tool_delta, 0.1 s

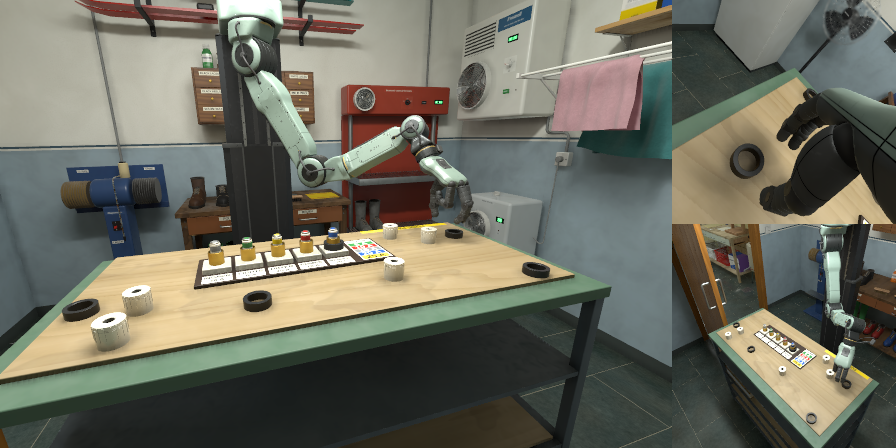R 312 221 868, -1 100 0, 55 0 -84, 64, tips 19 14 149, 31 97 150, 8 97 150, -13 48 80. Base. Camera 300, 0 27 96, 100 2 0

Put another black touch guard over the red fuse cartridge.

R526506512499501500501t500500500i500500500m500500500r500500500 B500500500
